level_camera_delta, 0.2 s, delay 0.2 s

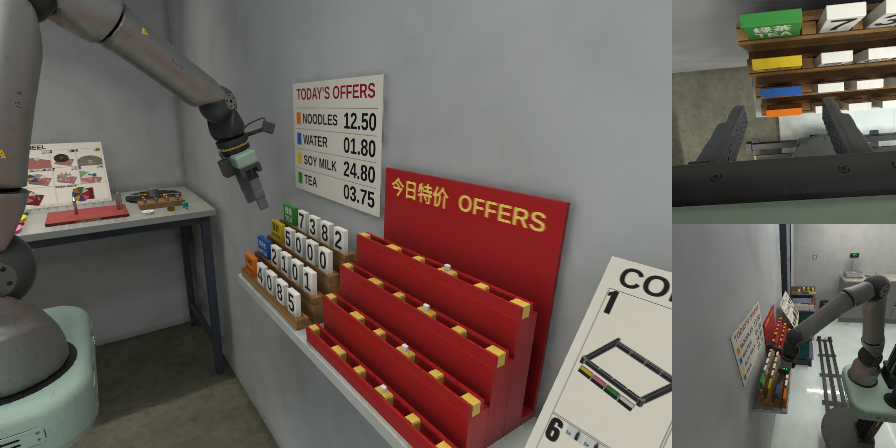R -185 209 902, 27 95 17, 53 0 -85, 69. Base. Camera 408, 0 28 96, 100 0 0

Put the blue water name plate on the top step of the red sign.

R511582513502500497500 B500500500
